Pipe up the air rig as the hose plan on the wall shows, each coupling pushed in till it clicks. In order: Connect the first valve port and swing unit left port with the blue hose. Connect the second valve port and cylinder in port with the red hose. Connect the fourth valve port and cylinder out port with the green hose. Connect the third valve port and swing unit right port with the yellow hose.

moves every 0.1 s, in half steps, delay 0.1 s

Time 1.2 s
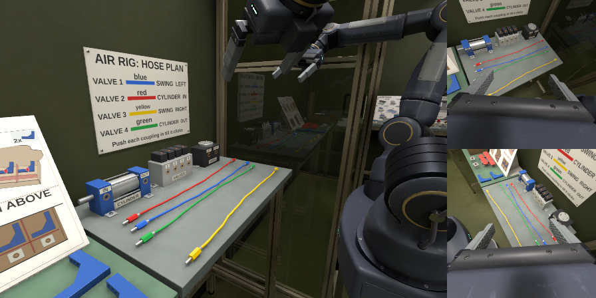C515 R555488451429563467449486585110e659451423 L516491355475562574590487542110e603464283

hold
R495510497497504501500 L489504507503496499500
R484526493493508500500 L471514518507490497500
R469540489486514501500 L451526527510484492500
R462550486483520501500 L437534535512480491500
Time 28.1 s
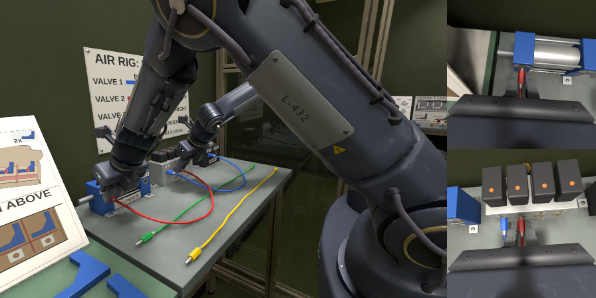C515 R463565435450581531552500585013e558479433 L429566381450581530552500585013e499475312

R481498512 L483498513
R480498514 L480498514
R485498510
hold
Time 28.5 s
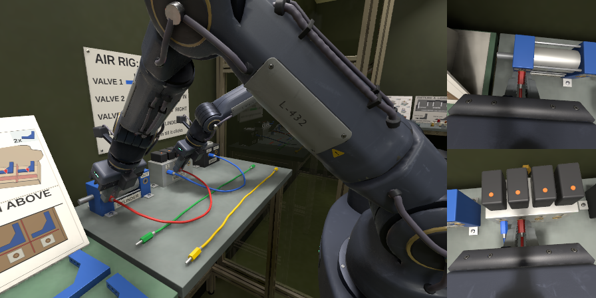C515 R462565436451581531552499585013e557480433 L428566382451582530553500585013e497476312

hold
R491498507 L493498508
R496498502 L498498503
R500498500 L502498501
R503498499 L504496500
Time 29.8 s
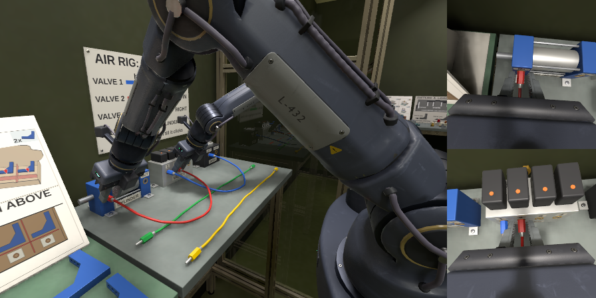C515 R462566435449580531552499585025e558479432 L428565382450581531553500585025e499475312

R503494499 L504494498
R513478494500504500500 L514478492500496500500
R527462490500510500500 L524462487500488500500
R541460501499520502500 L529462482500478500500
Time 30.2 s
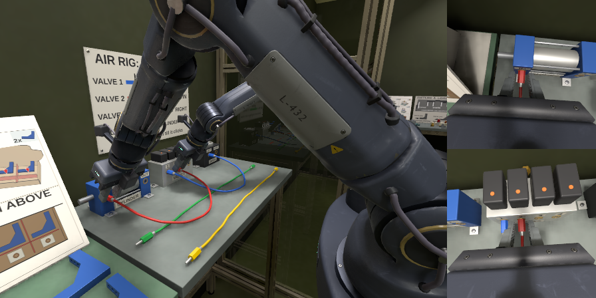C515 R463564435450580532553499585025e559478432 L429564381450581530552500586025e500473311

R549470515499530502500 L529472482500470500500
R550484525498534499500 L524484487500466500500
R551494532498534499500 L522490487500466500500
R549496536500534500500 L522494487500466500500
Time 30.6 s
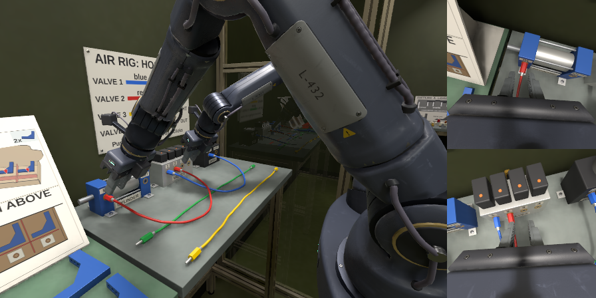C515 R472557437456580541569500573025e564471430 L435558377445581520533500594025e507467314

R550498534498534499500 L522496487500464500500
R551496535498536499500 L523496488500464500500
R551498535500536500500 L523498488499464497500
R551496532500536500500 L523498488499464497500e509498531
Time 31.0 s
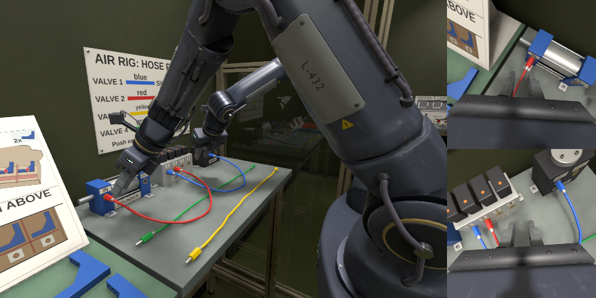C515 R483557445468581550585501553025e567469429 L439557375441581505507499600025e511464319

R551496532498534499500 L523498488500464500500
R551498532498534499500 L523498488500464500500
R552498533498536499500 L523498488500466500500
R552496533500536500500 L523498488500466500500
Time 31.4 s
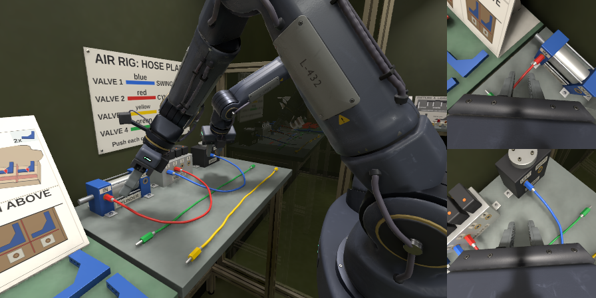C515 R493557452482581555596501529025e570467429 L444557372443581489480499598025e513464325

R552496531500534500503 L526500488501464498503
R552500531499534497500 L527502486499464497500
R551502528498534499500 L526502488498466499500
R552504526500536500500 L527504486500464500500
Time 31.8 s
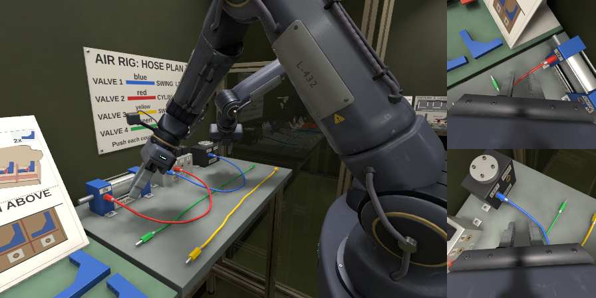C515 R504556459498582558600501503025e572466430 L449557370449582475455499589028e513464329

R555508525500536500500 L531508486500464500500
R554514523498534499500 L530512485500466500500
R557518522498534499500 L533516484501466498500
R558524516500534500500 L535522484501466498500
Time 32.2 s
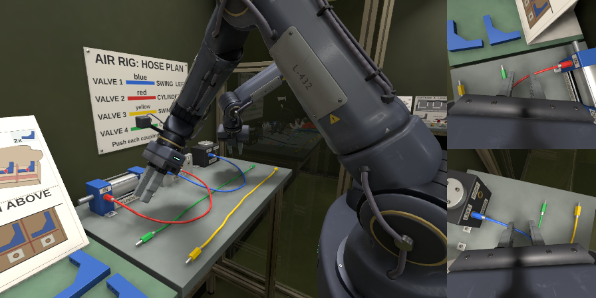C515 R516559465513582555597501476028e573466432 L455559367457582462433499574028e513466334

R557528513500534500500 L536526482500466500500
R548526510498528499500 L531526483498472499500
R534518506498520499500 L523518488499480497500
R520510502500510500500 L514508492500488500500
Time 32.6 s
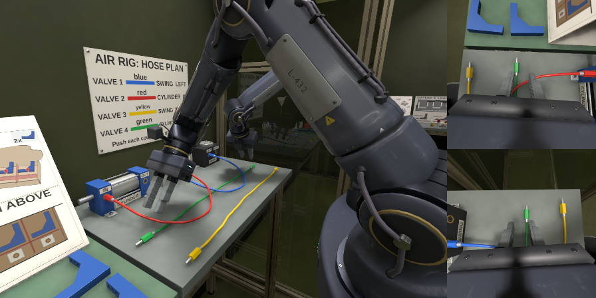C515 R527564468526583550588500453028e573467434 L462564364468582453417500556028e513468338

R507502500 L505502496
hold
hold
hold
hold
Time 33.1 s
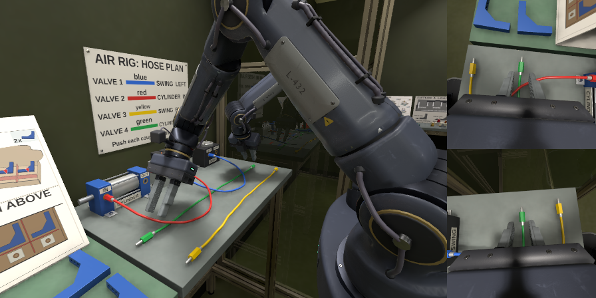C515 R530566469528583549586500449028e573467435 L463566363471582451414500551028e512468338

R507514509500502500500 L495514488501502498500
R515528518 L488528477
R517536522500502500500 L487536471
R516538521 L488536474
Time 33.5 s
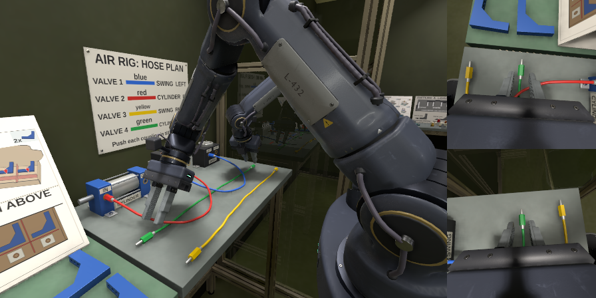C515 R531570472529582549586500449028e573469436 L462570360471583452415500552028e511469338

R512532514 L491532480
R508522507 L497524489
R503510502
L499502497
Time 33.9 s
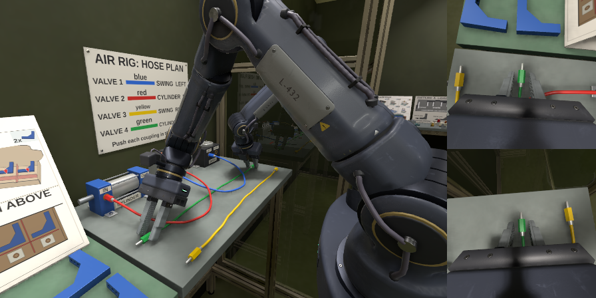C515 R533576474529583548586500448028e571472438 L460576356471583452415501552028e508472338

hold
R501498498500500500472 L501500498502500501472
L503498499
hold
hold
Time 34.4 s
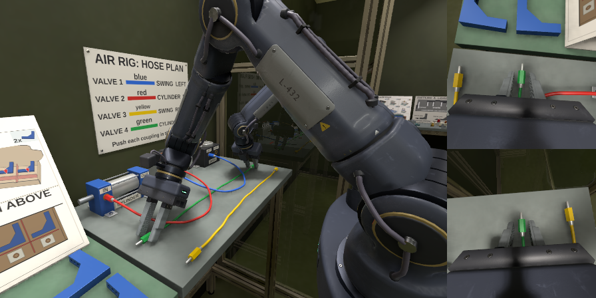C515 R533576475529583548586500448028e570472438 L460577356471583452415500552028e508472338

hold
hold
hold
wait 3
R500482496500492500500 L502482501500510500500
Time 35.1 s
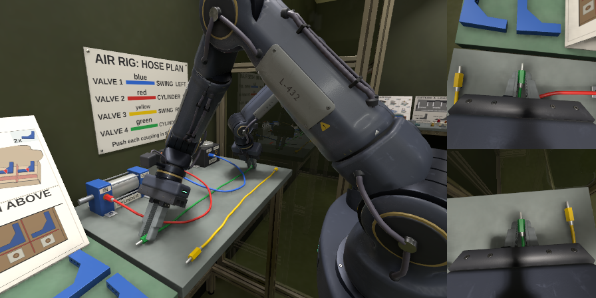C515 R533576474529583548586500448013e570472438 L460576356471583452415500552013e508472338

R500462493500482500500 L503464502500520500500
R493452491500472500500 L503452507500528500500
R485452494500468500500 L499452513500532500500
R478458494500466500500 L493458519500534500500
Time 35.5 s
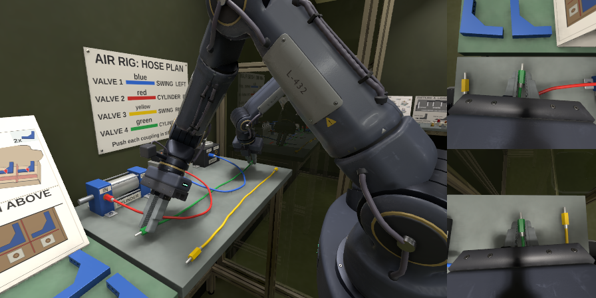C515 R532570473523583552591500459013e575467437 L460570357465583457422500563013e511467334

R473464495500464500500 L489464522500536500500
R471468494500464500500 L488466523500536500500
R469470493499466502500 L488470523500534500500
R466472491499464502500 L487474525500536500500
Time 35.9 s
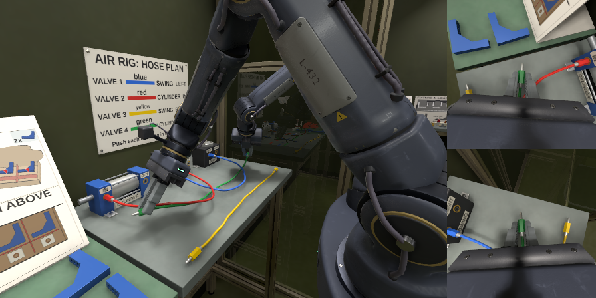C515 R527562473509583556599499485013e581463435 L458562362455583467442500581013e515463329

R466478491500464500500 L488478528500536500500
R463482487502464501500 L491482532502536501500
R461486484501466503500 L492486533502534501500
R460490481499466502500 L491490534500534500500
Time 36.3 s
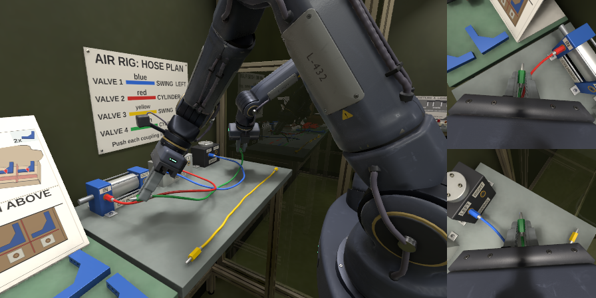C515 R518557471493582556599500512013e585461435 L455557368448583481466500594013e516461325

R457494479500464500500 L492494537501536498500
R453496477500466500500 L493498540503536499500
R452498471500464500500 L496498542502536501500
R454500468499466502500 L499500541500534500500
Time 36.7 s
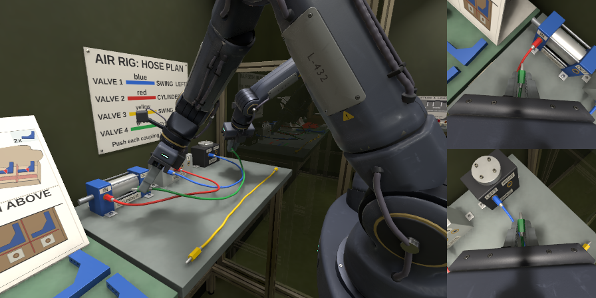C515 R508556466479583552593500538013e585462435 L453556376445583496492500600013e516461323

R451502464499466502500 L501500545500534500500
R450502459500466500500 L505500547502534501500
R447502452500464500500 L508502549502536501500
R446502447499464502500 L510504550500536500500
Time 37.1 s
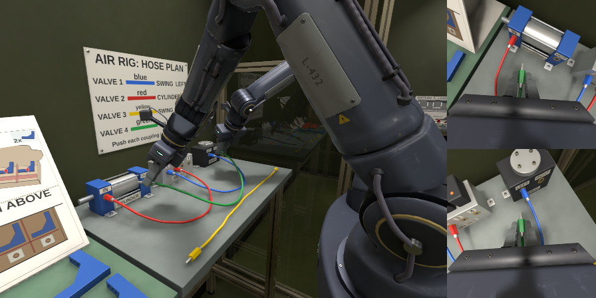C515 R498556459466583545580500560013e582463436 L453557386445583510518500598013e514463323

R446504447499464502500 L509506552500536500500
R448516455500468500500 L505516550500534500500
R456528469502474501500 L501526542500528500500
R465534484501482503500 L495534532501520498500
